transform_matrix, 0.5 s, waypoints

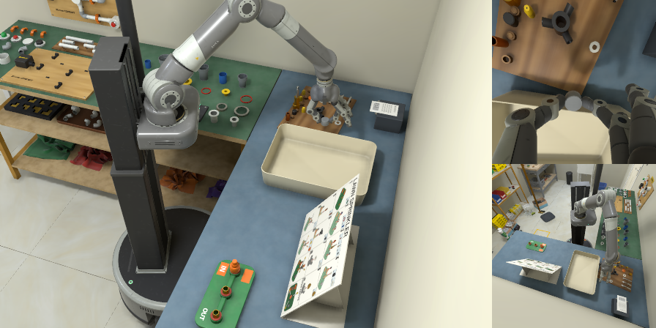R 666 177 116, 12 -2 -99, 98 -14 12, 26, tips 0 -27 176, 30 100 175, 0 22 178, -30 95 176. Base. Camera 337 -1371 1413, 0 70 -71, 100 -1 0
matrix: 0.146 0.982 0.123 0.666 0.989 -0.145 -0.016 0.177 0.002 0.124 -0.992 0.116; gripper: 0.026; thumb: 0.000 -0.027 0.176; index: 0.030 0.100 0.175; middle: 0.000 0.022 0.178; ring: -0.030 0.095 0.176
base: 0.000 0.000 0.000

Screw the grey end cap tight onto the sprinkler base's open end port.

matrix: 0.145 0.982 0.119 0.614 0.989 -0.144 -0.018 0.076 -0.001 0.120 -0.993 0.180; gripper: 0.011; thumb: 0.000 -0.012 0.171; index: 0.030 0.099 0.175; middle: 0.000 0.001 0.169; ring: -0.030 0.095 0.177
